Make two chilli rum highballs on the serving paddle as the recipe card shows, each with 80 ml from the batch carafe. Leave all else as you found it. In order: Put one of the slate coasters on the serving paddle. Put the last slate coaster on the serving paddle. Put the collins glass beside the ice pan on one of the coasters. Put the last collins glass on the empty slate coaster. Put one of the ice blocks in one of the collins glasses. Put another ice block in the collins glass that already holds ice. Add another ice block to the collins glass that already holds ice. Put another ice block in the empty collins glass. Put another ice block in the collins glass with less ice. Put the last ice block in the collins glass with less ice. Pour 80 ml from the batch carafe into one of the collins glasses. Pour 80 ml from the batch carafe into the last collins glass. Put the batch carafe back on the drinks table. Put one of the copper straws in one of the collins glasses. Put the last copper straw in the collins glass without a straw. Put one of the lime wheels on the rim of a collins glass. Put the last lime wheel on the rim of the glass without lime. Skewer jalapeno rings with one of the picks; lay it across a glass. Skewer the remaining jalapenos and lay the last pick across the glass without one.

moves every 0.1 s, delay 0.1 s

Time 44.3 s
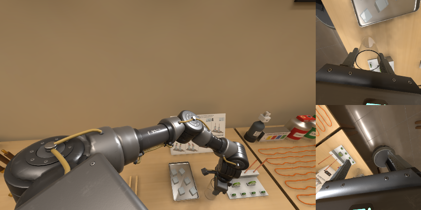C537 R652619245500600500482500402110e648530188 L579683309500600500537500593059e528584325 E541537

L499472500
L497462502
L492463503500499501500
L479471510500497500500
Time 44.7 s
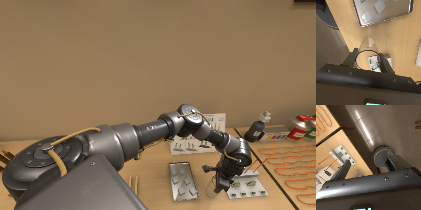C537 R652619245500600500482500402110e648530188 L578676309500600500537500593059e527577328 E541537

L465481517500495500500
L455488523500491500500e463492537
L452491527499487501500e459491536
L452493529499484501500e459486533
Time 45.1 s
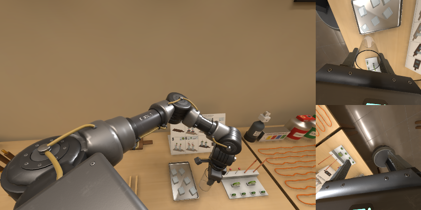C537 R652619245500600500482500402110e648530188 L566665315501600501530499595059e516572341 E541537

L452495529500481500500e457488530
L453496529500480500500e455491527
L453497530500480501500
L454497531500481501500
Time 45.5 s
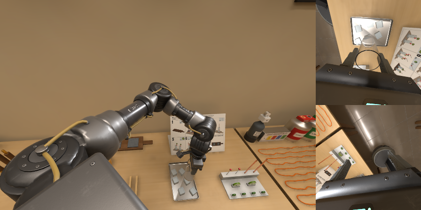C537 R652619245500600500482500402110e648530188 L546663327501600500505500600059e498568353 E541537

L453498532500481500500
L453499532500481500500
L454499532500481500500
L455499532500481500500e449495508
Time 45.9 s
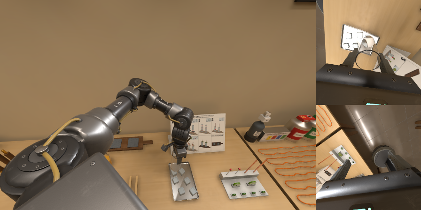C537 R652619245500600500482500402110e648530187 L526662339500600500477500597059e476567361 E541537

L455500532500481500500e450494505
L454500533500480501500
L454501533500480501500
L455502533500481500500
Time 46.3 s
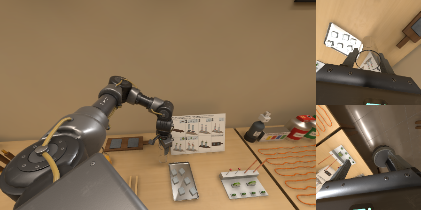C537 R652619245500600500482500402110e648531188 L510663351500600500454500589059e454565363 E541537

L455502533500481500500
L455502534500480500500
L457502533501480500500
R500500500 L456504533501481500500
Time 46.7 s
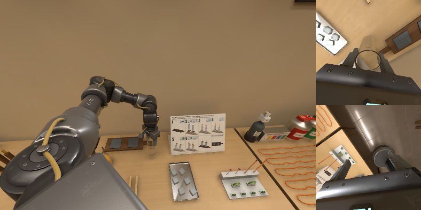C537 R652619245500600500482500402110e648530187 L489664366500600499429500570059e436565360 E541537

L456504533501481501500
L455505534500482500500
L457506533500484500500
L460507530500489500500
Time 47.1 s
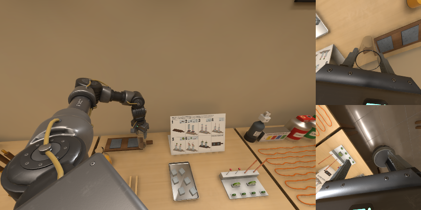C537 R652619245500600500482500402110e648530188 L470666380500600500412500548059e423565356 E541537

L465507527501494500500
L470509522e496502499
L478510516e500501500
L486508511
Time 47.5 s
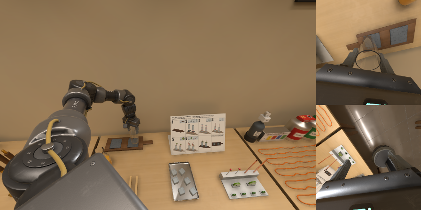C537 R652619245500600500482500402110e648530188 L454669391500600500408500538059e419566354 E541537

L491507506
L496504503
hold
hold
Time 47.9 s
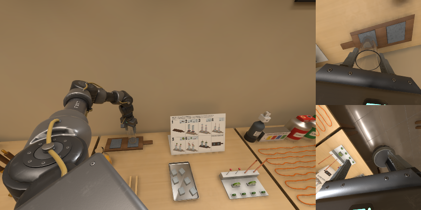C537 R652619245500600500482500402110e648530187 L450673394500600500408500538059e420567355 E541537

hold
hold
L500505499
L500510498
L500511498
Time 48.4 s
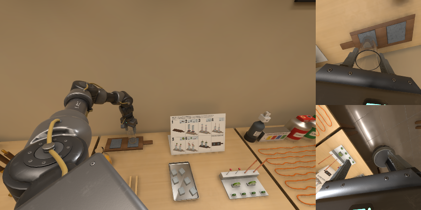C537 R652619245500600500482500402110e648530188 L450674394500600500408500538059e420567355 E541537

L501508500
L500506500
L500504499
hold
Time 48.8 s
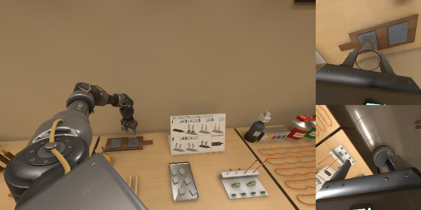C537 R652619245500600500482500402110e648530188 L450678394500600500408500538059e421570355 E541537

L500500500500500500523
hold
hold
hold
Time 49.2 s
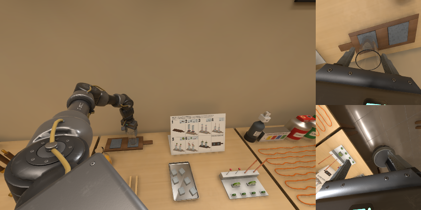C537 R652619245500600500482500402110e648530188 L450678394500600500408500538082e422570355 E541537

hold
hold
L500484499
L501468498500500500508
L503462493500502499500
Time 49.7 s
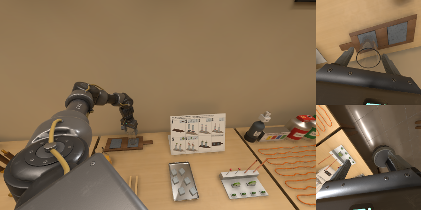C537 R652619245500600500482500402110e648530187 L450676394500600500408500538082e421569355 E541537

L506465484500505498500
L511476469500511497500
L515486456501516495500
L513496447501518495500
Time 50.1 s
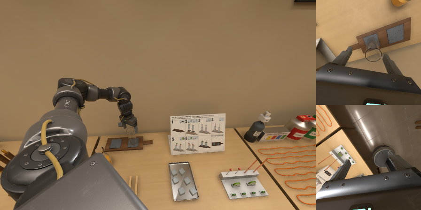C537 R652619245500600500482500402110e648530188 L454662385503600501412503548090e412562352 E541537

L509502444501518494500
L504507443502518494500
L499509442502518494500
L495510443503518494500
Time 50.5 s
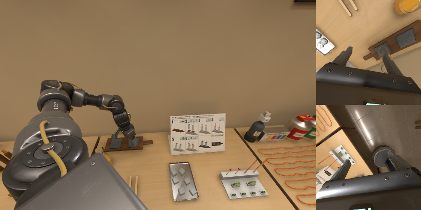C537 R652619245500600500482500402110e648530188 L457663362511599502428507569090e401561345 E541537

L491510444503518494500
L487510445503518494500
L484509446503518494500
L480507447504517494500
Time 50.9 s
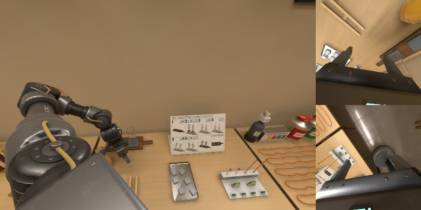C537 R652619245500600500482500402110e648530188 L453667339520598503449508586090e391561336 E541537

L477506448505517494500
L475504449505517494500
L473501451505516494500
L470499452505514495500
